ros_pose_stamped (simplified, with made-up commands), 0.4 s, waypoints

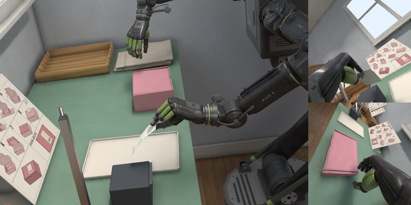R 534 -148 926, 8 -5 -100, 43 90 -1, 43, tips 15 18 124, 21 76 125, 4 76 126, -12 77 122, -27 78 109. L 484 524 962, 87 3 -50, -50 1 -87, 0, tips 15 -39 124, 17 -50 125, 6 -45 64, -10 -42 57, -22 -41 52. Base. Camera 416 1632 1598, 5 -89 -46, -99 1 -14
right_pose: {position: {x: 0.5337, y: -0.1485, z: 0.9259}, orientation: {x: 0.219, y: 0.975, z: -0.014, w: 0.045}}
right_gripper: {position: 0.0427}
right_thumb: {thumb_x: 0.0147, thumb_y: 0.0180, thumb_z: 0.1245}
right_index: {index_x: 0.0207, index_y: 0.0757, index_z: 0.1251}
right_middle: {middle_x: 0.0038, middle_y: 0.0757, middle_z: 0.1257}
right_ring: {ring_x: -0.0124, ring_y: 0.0766, ring_z: 0.1216}
right_little: {little_x: -0.0271, little_y: 0.0782, little_z: 0.1091}
left_pose: {position: {x: 0.4839, y: 0.5237, z: 0.9621}, orientation: {x: -0.614, y: 0.610, z: -0.345, w: 0.364}}
left_gripper: {position: 0.0000}
left_thumb: {thumb_x: 0.0149, thumb_y: -0.0387, thumb_z: 0.1236}
left_index: {index_x: 0.0169, index_y: -0.0499, index_z: 0.1250}
left_middle: {middle_x: 0.0063, middle_y: -0.0447, middle_z: 0.0643}
left_ring: {ring_x: -0.0100, ring_y: -0.0419, ring_z: 0.0575}
left_little: {little_x: -0.0216, little_y: -0.0415, little_z: 0.0523}
base: {forward: 0.0000, left: 0.0000, turn_left: 0.000}

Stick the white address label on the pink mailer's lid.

right_pose: {position: {x: 0.5552, y: -0.1468, z: 0.9195}, orientation: {x: 0.091, y: 0.995, z: -0.006, w: 0.047}}
right_gripper: {position: 0.0429}
right_thumb: {thumb_x: 0.0148, thumb_y: 0.0178, thumb_z: 0.1245}
right_index: {index_x: 0.0207, index_y: 0.0757, index_z: 0.1255}
right_middle: {middle_x: 0.0038, middle_y: 0.0765, middle_z: 0.1257}
right_ring: {ring_x: -0.0124, ring_y: 0.0774, ring_z: 0.1215}
right_little: {little_x: -0.0274, little_y: 0.0788, little_z: 0.1089}
left_pose: {position: {x: 0.4909, y: 0.4286, z: 0.9602}, orientation: {x: -0.609, y: 0.617, z: -0.345, w: 0.359}}
left_gripper: {position: 0.0008}
left_thumb: {thumb_x: 0.0161, thumb_y: -0.0436, thumb_z: 0.1223}
left_index: {index_x: 0.0183, index_y: -0.0433, index_z: 0.1228}
left_middle: {middle_x: 0.0063, middle_y: -0.0448, middle_z: 0.0643}
left_ring: {ring_x: -0.0104, ring_y: -0.0414, ring_z: 0.0580}
left_little: {little_x: -0.0211, little_y: -0.0407, little_z: 0.0528}
base: {forward: 0.0002, left: 0.0000, turn_left: 0.000}
